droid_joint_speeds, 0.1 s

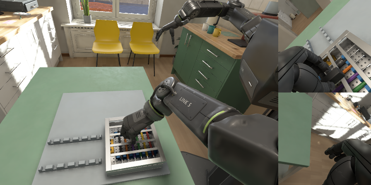R joints 128 75 -123 124 71 -64 53, 484 -300 213, 0 0 -100, 100 0 0, 81, tips 13 -10 103, 18 89 104, 3 90 105, -11 90 102, -24 88 86. L joints 105 65 -126 128 42 -74 106, 461 287 76, 0 0 -100, -87 -49 0, 9, tips 13 -27 104, 21 -49 106, 5 -50 106, -9 -35 47, -18 -35 43. Torso joints 763. Base. Camera 383 572 481, 19 -77 -61, -94 -31 9

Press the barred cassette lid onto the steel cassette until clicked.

[0.00, 0.00, 0.00, 0.00, 0.00, 0.00, 0.00, 0.00, 0.000, 0.000, 0.000, 0.000, 0.000, 0.000, 0.000, 0.000, 0.000, 0.000, 0.000, 0.000, 0.000, 0.000, 0.000, -0.10, -0.03, -0.03, -0.04, -0.13, 0.01, 0.07, 1.00, 0.000, 0.000, 0.000, 0.000, 0.000, 0.000, 0.000, 0.000, 0.000, 0.000, 0.000, 0.000, 0.000, 0.000, 0.000, 0.000, 0.000, 0.000, 0.00]
